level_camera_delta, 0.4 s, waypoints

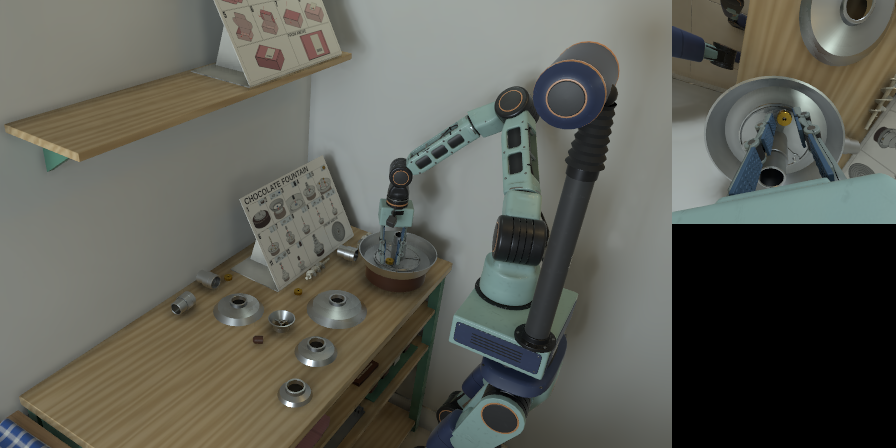R 227 1011 1583, 0 100 1, -100 0 -1, 33. Base. Camera 1897, 3 50 87, 100 -6 0

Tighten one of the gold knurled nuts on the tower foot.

R500500500500500500479 B500500500
